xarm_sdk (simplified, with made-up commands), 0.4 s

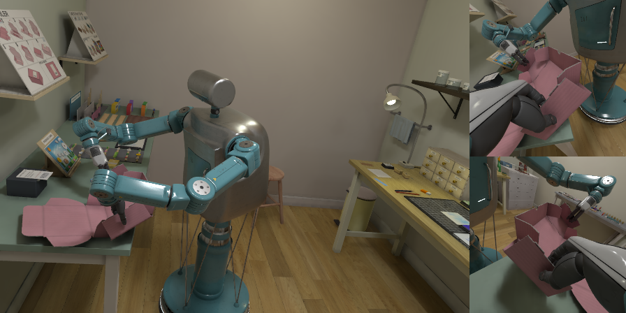R 490 -140 904, -34 -1 -94, 11 99 -5, 0, tips 15 40 123, 21 52 124, 3 53 125. L 536 198 905, -33 10 -94, 15 99 5, 0, tips 14 -40 124, 21 -51 125, 1 -52 125. Base. Camera 912 1225 1570, -57 -74 -34, -81 56 16
right.set_servo_cartesian([490.0, -139.7, 903.9, -176.7, -19.7, 172.3])
right.set_gripper_position(0)
right.move_thumb(15.0, 40.4, 123.2)
right.move_index(20.8, 51.6, 124.3)
right.move_middle(2.8, 52.7, 124.9)
left.set_servo_cartesian([535.8, 197.6, 904.5, 176.9, -19.8, 172.2])
left.set_gripper_position(0)
left.move_thumb(14.5, -40.0, 123.5)
left.move_index(20.7, -50.8, 125.2)
left.move_middle(1.0, -52.3, 124.8)
base.move(0.0, 0.0, 0.0)

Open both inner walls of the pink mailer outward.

right.set_servo_cartesian([496.4, -140.3, 911.3, -180.3, -6.2, 172.4])
right.move_thumb(20.4, 72.8, 105.7)
right.move_index(19.0, 30.9, 112.6)
right.move_middle(4.9, 39.9, 118.0)
left.set_servo_cartesian([541.6, 196.7, 911.4, 180.2, -5.8, 172.3])
left.move_thumb(20.2, -73.6, 104.8)
left.move_index(18.7, -26.0, 111.3)
left.move_middle(4.5, -39.6, 117.9)
base.move(0.0, 0.1, 0.0)
